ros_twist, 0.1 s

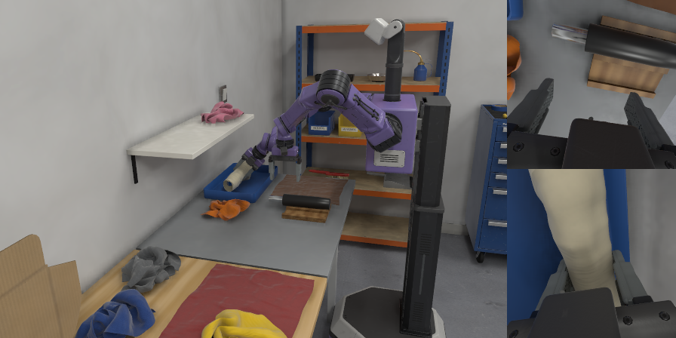R 708 -60 60, 67 0 -74, 74 -1 67, 52. L 430 205 151, 0 0 -100, -100 -1 0, 94. Base. Camera 57 1772 732, 29 -90 -32, -95 -30 -3

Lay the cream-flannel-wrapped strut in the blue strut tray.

right_twist: {linear: {x: -0.003, y: 0.000, z: 0.000}, angular: {x: 0.00, y: 0.00, z: 0.00}}
right_gripper: {position: 0.043}
left_twist: {linear: {x: 0.000, y: 0.000, z: 0.000}, angular: {x: 0.00, y: 0.00, z: 0.00}}
left_gripper: {position: 0.094}
cmd_vel: {linear: {x: 0.000, y: 0.000}, angular: {z: 0.00}}
